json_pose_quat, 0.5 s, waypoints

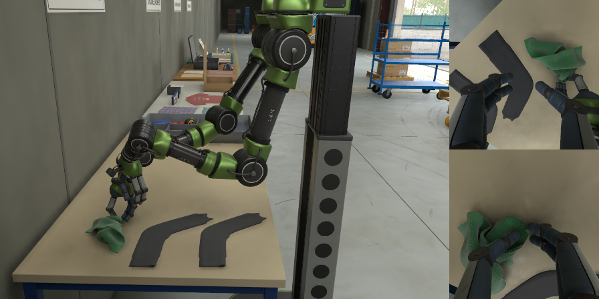R 626 129 841, 8 7 -99, -73 -67 -11, 14, tips 0 -15 145, 12 15 147, -12 16 147. L 547 270 984, 0 0 -100, 76 -64 0, 36, tips 0 27 145, 12 -26 147, -12 -26 146. Base. Camera 246 1438 1556, 1 -95 -32, -100 -1 2
{"right": {"position": [0.626, 0.129, 0.841], "rotation": [0.048, -0.914, 0.403, -0.025], "gripper": 0.014, "thumb": [0.000, -0.015, 0.145], "index": [0.012, 0.015, 0.147], "middle": [-0.012, 0.016, 0.147]}, "left": {"position": [0.547, 0.270, 0.984], "rotation": [0.001, -0.907, -0.422, 0.002], "gripper": 0.036, "thumb": [0.000, 0.027, 0.145], "index": [0.012, -0.026, 0.147], "middle": [-0.012, -0.026, 0.146]}, "base": [0.000, 0.000, 0.000]}

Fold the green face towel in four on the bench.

{"right": {"position": [0.630, 0.133, 0.837], "rotation": [0.064, -0.913, 0.402, -0.033], "gripper": 0.000, "thumb": [0.000, -0.008, 0.146], "index": [0.012, 0.004, 0.147], "middle": [-0.012, 0.007, 0.147]}, "left": {"thumb": [0.000, 0.028, 0.146], "index": [0.012, -0.027, 0.146]}}
